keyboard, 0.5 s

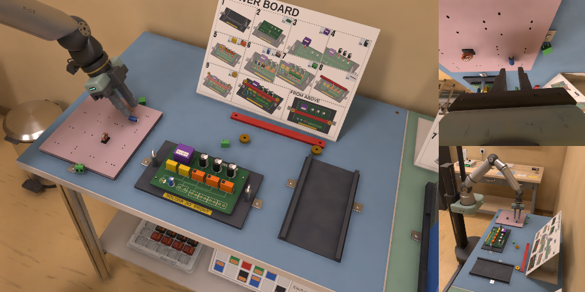R -194 712 731, 48 86 -15, 29 0 96, 26. Base. Camera 760, 4 76 65, 100 -6 0

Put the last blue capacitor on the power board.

> a1 f9 w1 k1 e1
